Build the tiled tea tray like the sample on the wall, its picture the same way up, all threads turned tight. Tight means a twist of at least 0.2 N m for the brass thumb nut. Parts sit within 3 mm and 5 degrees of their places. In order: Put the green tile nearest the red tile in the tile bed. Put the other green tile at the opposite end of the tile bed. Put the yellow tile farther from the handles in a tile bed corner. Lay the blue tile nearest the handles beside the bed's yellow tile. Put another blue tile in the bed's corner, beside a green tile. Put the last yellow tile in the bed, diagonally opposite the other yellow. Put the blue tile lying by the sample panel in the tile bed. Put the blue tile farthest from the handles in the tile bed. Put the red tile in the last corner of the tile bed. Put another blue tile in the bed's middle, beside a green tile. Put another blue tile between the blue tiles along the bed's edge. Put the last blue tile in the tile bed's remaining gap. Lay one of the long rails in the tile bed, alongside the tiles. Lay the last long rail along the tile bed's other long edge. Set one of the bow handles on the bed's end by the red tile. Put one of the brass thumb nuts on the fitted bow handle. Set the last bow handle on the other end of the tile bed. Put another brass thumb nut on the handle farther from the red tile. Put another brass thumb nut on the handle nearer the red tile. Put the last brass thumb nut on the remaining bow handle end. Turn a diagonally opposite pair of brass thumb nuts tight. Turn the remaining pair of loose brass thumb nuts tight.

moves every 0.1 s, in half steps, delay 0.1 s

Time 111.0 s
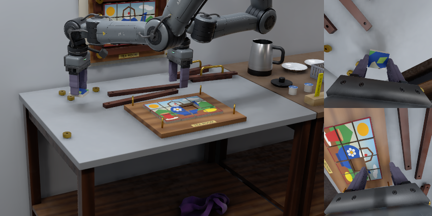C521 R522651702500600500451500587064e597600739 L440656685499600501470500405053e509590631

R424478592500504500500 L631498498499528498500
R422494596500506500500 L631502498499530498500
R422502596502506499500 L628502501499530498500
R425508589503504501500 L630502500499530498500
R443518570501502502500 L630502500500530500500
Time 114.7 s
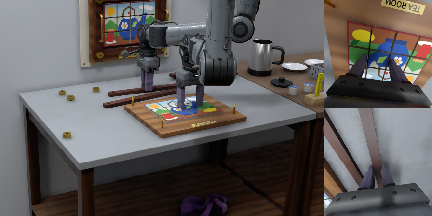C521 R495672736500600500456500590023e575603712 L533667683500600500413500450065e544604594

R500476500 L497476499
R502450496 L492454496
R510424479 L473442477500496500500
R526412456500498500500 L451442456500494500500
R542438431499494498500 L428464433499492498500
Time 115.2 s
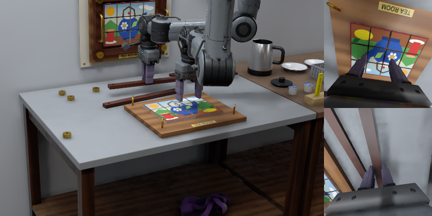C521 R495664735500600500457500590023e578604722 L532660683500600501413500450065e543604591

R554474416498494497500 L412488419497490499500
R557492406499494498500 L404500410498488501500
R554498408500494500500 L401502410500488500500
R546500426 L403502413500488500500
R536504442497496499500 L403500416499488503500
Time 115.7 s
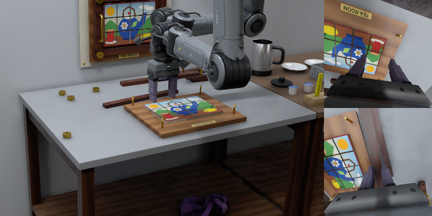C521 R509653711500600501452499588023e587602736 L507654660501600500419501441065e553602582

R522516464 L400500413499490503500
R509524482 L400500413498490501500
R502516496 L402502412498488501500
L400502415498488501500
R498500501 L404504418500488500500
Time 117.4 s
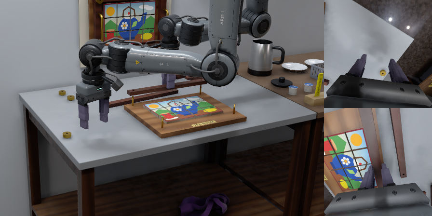C521 R514657703500600499450501587023e591602733 L459659618500600500432500427065e547604599

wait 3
R500502500
R500504500
R500508500
R500510500
R500512500
R500512500
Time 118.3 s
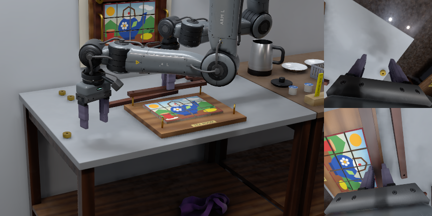C521 R514658703500600499450501587023e592603731 L459659618500600500432500427065e547604599

R501512502
R501510502
R501510502
R500512500 L501500502
R502510499
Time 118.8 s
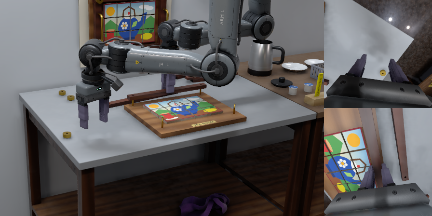C521 R514661703500600499450501587023e593603727 L459659618500600500432500427065e547604599

R503500501 L499500498
hold
hold
R501500502
hold
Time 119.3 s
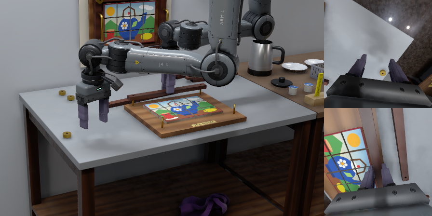C521 R514661703500600499450500587023e593603727 L459659618500600500432500427065e547604599

hold
R502498499
R502496499503500501500
R500498500503502501500
R498504501
R500508500
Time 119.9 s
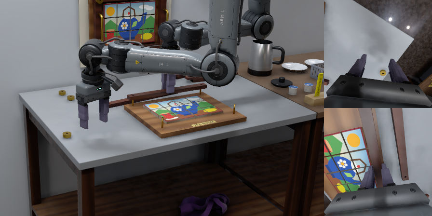C521 R514661703499600500451499587023e592603728 L459659618500600500432500427065e547604599

R500500500
hold
hold
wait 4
R500498500
R499496498499498498500
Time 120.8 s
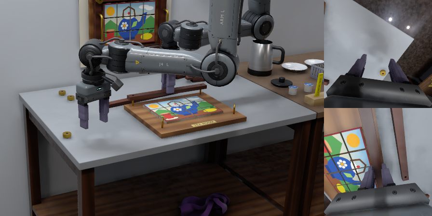C521 R514661703500600500451499587023e592603728 L459659618500600500432500427065e547604599

hold
R497504499
R500510500
R502510499
R500506500
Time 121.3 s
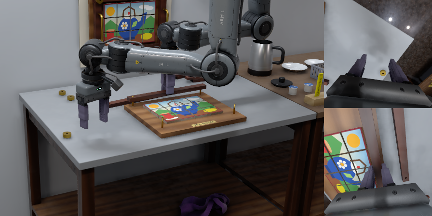C521 R514662702500600500450500587023e592603727 L459659618500600500432500427065e547604599

hold
hold
R500502500
R500508500
R500516500
R500518500
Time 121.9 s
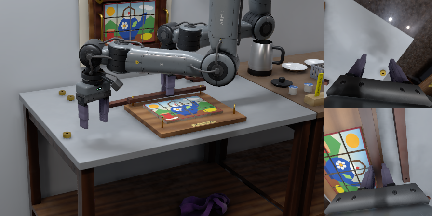C521 R514664703500600500450500587023e593603724 L459659618500600500432500427065e547604599

R500518500501500502514
R502512499
hold
hold
hold
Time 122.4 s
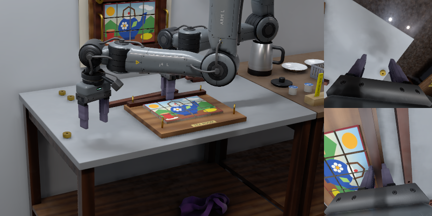C521 R514667702500600500450500587025e595604719 L459659618500600500432500427065e547604599

hold
R498496501
R498476501
R495452503
R481428518500498500500
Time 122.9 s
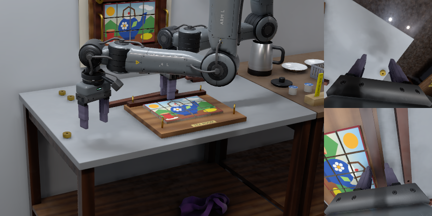C521 R514666702500600500450500587037e594604722 L459659618500600500432500427065e547604599

R462418533499494498500
R440442550499490498500
R427476556499488498500
R441502545500490500500
R461512528500494500500
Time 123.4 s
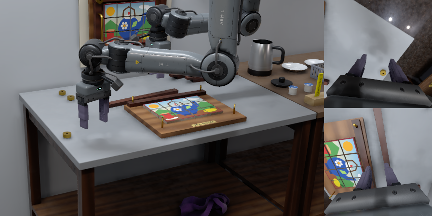C521 R502650713500600500445500583037e581602735 L459659618500600500432500427065e547604599

R482512517500496500500
hold
hold
hold
hold
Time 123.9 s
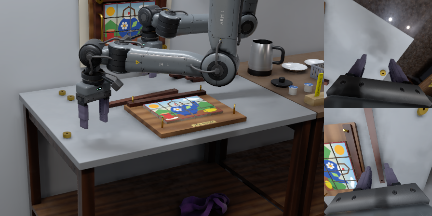C521 R497652717500600500442500581037e578602731 L459659618500600500432500427065e547604599

R500518500
R500540500
R500564500
R501578502
R503570501
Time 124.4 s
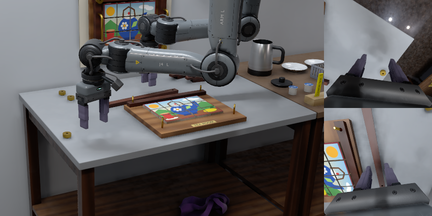C521 R497662717500600500442501581037e579604723 L459659618500600500432500427065e547604599

R503552501501500502463
R499526503
R500508500
hold
hold
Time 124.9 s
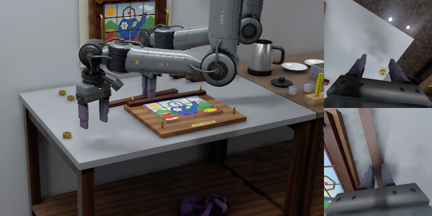C521 R497672717500600500442500581024e580604710 L459659618500600500432500427065e547604599

hold
R500496500
R500476500500498500500
R501450497500492500500
R509422482500472500500
R522410461500448500500
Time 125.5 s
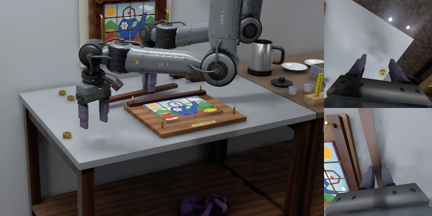C521 R497664716499600500437499578023e580604716 L459659618500600500432500427065e547604599

R539434443499420498500
R546466428499400498500
R548488417499394498500
R546496418500394500500
R547498423500392500500
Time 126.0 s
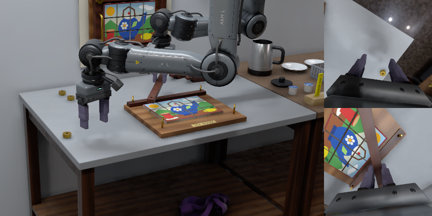C521 R507652700500600500401500515023e587603731 L459659618500600500432500427065e547604599

R547500423499392498500
R546500421499394498500
R545500419498392501500
R545500424500392500500
R547500423499394498500
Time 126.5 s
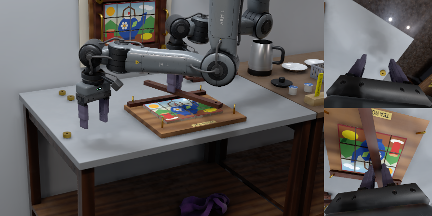C521 R521652676499600501445500416023e592603730 L459659618500600500432500427065e547604599

R546498421499394498500
R547500423499396498500
R540504434500408500500
R531508446500426500500
R518520469500456500500
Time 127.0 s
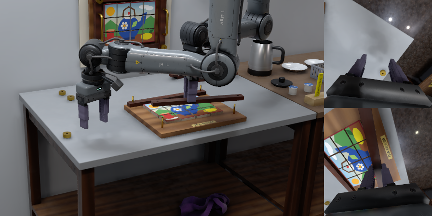C521 R532652658500600500530501405023e592603725 L459659618500600500432500427065e547604599

R508528487499482498500
R503520498499494498500
hold
hold
R500500500
hold
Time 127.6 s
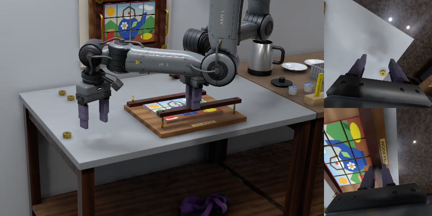C521 R534657653500600500550500413023e592604723 L459659618500600500432500427065e547604599

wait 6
R497502499
R497504499
R499506498
R499508498
R500510500
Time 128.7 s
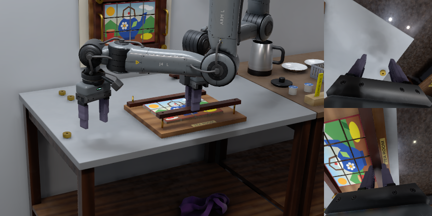C521 R534658653500600500550500413023e592604723 L459659618500600500432500427065e547604599

R500512500
R500512500
R500510500
R500510500
R500510500
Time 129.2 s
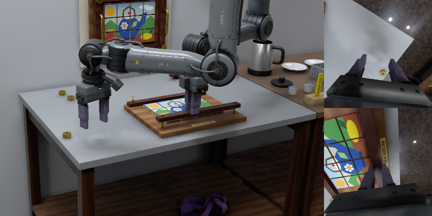C521 R534661653500600500550500413023e592604723 L459659618500600500432500427065e547604599

R500510500
hold
hold
R500508500
R500518500
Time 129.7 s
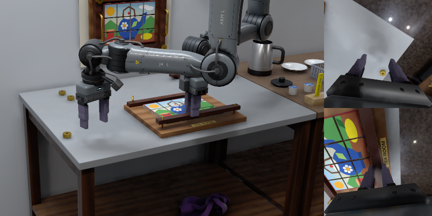C521 R534663653500600500550500413023e592604723 L459659618500600500432500427065e547604599

R500520500
R500518500500500500514
R500510500
hold
R500500500
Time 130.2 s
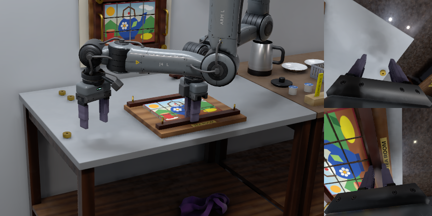C521 R534667653500600500550500413024e591604723 L459659618500600500432500427065e547604599

hold
hold
R500496500
R501476502
R500452507
R501428531
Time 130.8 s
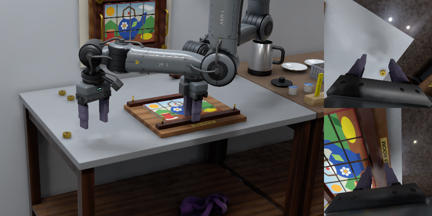C521 R534665653500600500550500413037e592604723 L459659618500600500432500427065e547604599

R502420561500498500500
R502444600500496500500
R505474629502494499500
R507492643502494499500
R505500644500494500500
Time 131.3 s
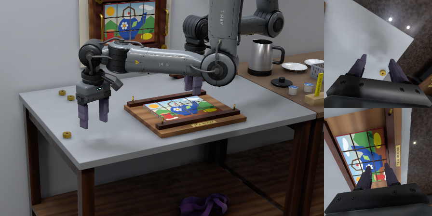C521 R534649674500600500552500415037e605601731 L459659618500600500432500427065e547604599

R503502645501494502500
R502502646501494502500
R503500648503496501500
R504502646503496501500
R504502649503494501500
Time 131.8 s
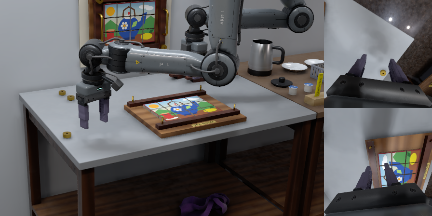C521 R536649713500600499557499417037e626594719 L459659618500600500432500427065e547604599

R507502650503494501500
R507500650503494501500
R505502648502494499500
R505502648502494499500
R504502646502494499500
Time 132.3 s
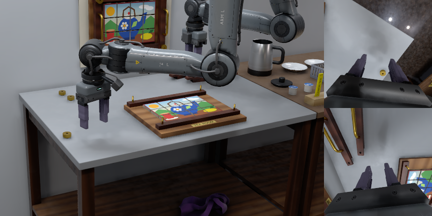C521 R538649753500600499561500421037e610599698 L459659618500600500432500427065e547604599

R507504643502494499500
R504508632
R504520599503496501500
R502530564
R502524528
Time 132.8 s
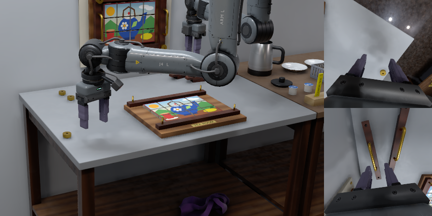C521 R539650786500600499564500424037e589604712 L459659618500600500432500427065e547604599

hold
hold
hold
R498518501
R498536501
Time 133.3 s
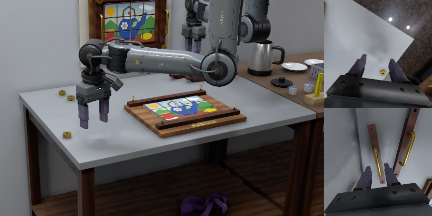C521 R540654792500600500565500424037e587604715 L459659618500600500432500427065e547604599

R498556501
R498566501
R498558501
R500542500500500500463
R500522500
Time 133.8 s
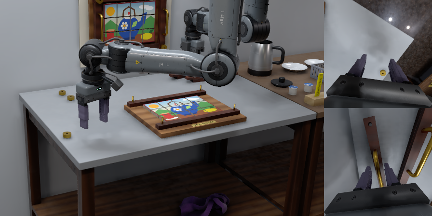C521 R539669792500600500565500424037e587604716 L459659618500600500432500427065e547604599

hold
hold
hold
hold
R500496500 L500500500500500500476
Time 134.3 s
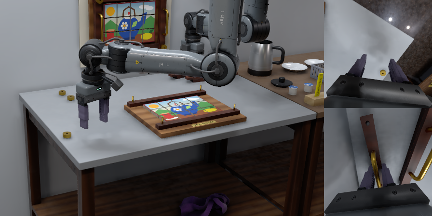C521 R539671792500600500565500424024e587604716 L459659618500600500432500427065e547604599

R499476498 L498500501
R496452491500496500500 L494500502500502500500
R488430465500488500500 L491500504500506500500
R480422434500480500500 L486500504500508500500
R469446400500470500500 L485502503500506500500
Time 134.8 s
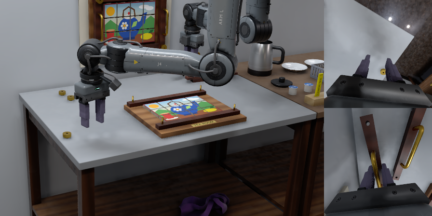C521 R538659787500600500570501428024e588604713 L457659619500600500430500429040e546604599

R461478377499462498500e554492462 L483502504500506500500
R459496366499460498500e560490474 L484500506500508500500
R457500365498460501500e553490486 L484500506500508500500
R455500364498458501500 L484500506500508500500
R456500363498458501500 L483500507500508500500
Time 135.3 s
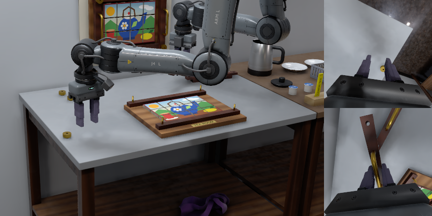C521 R527654753500600501590500457024e602602705 L453659620500600500425500434041e542604601

R456500363498458501500 L483500507500508500500
R456500363498458501500 L484500506500508500500
R455500364498458501500 L484502506500508500500
R456502363499458498500 L482502505501508502500
R456502363499458498500 L482500505501508502500
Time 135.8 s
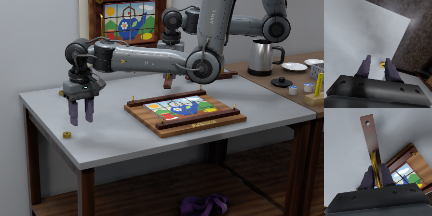C521 R516654719499600500600501492024e606602713 L449659621501600500420500439041e537604602

R456500363498458501500 L484500506500508500500
R455500361498458501500 L484500506500508500500
R455500364500460500500 L484500506500508500500
R456500370500460500500 L483500504500508500500
R462500383498464501500 L483500504500508500500
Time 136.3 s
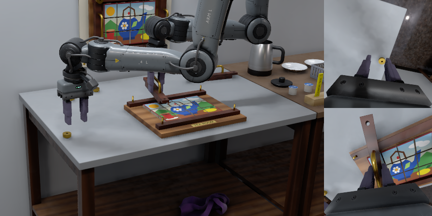C521 R502654679500600501594500534024e587604714 L444660623500600500416500447041e533603603

R473504417497474499500 L484502506500508500500
R485510452499484498500 L484502506500506500500
R494522480 L486502507500506500500
R497528495 L484500506500508500500
R498520501 L484500506500508500500
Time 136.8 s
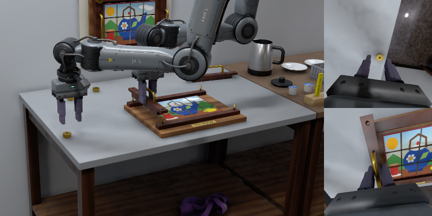C521 R497657662500600500587500549024e575603707 L440660624500600500412500453041e528603604

L484502506500508500500
L486510504500506500500
L491522501500504500500
L497532499
L500536500
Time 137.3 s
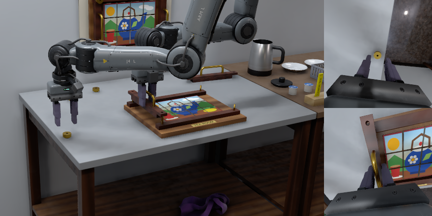C521 R497659663500600500587500549024e574603708 L436663625501600500409500458041e524602605

L500524500
R500500500
hold
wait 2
R500500500
R502504499
